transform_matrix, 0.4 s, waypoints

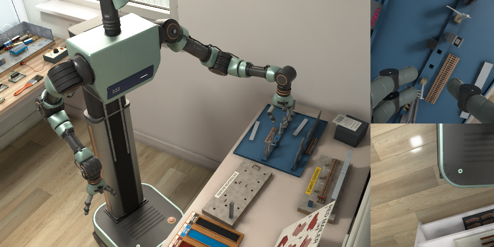R 100 -240 670, 0 0 -100, -1 100 0, 126, tips 0 -75 146, 12 74 147, -12 74 147. L 491 522 926, 2 -3 -100, -76 -65 0, 30, tips 0 24 145, 12 -23 147, -12 -23 146. Base. Camera 1297 -754 2139, -58 51 -64, 68 73 -4
right matrix: -1.000 -0.009 -0.004 0.100 -0.009 1.000 -0.003 -0.240 0.004 -0.003 -1.000 0.670; gripper: 0.126; thumb: 0.000 -0.075 0.146; index: 0.012 0.074 0.147; middle: -0.012 0.074 0.147
left matrix: 0.652 -0.758 0.019 0.491 -0.757 -0.653 -0.026 0.522 0.032 0.002 -0.999 0.926; gripper: 0.030; thumb: 0.000 0.024 0.145; index: 0.012 -0.023 0.147; middle: -0.012 -0.023 0.146
base: 0.000 0.000 0.000

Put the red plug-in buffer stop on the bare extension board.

right matrix: -1.000 -0.009 -0.003 0.099 -0.009 1.000 -0.002 -0.240 0.003 -0.002 -1.000 0.670
left matrix: 0.284 -0.959 0.002 0.457 -0.959 -0.284 -0.007 0.615 0.007 0.000 -1.000 0.910; index: 0.012 -0.023 0.146
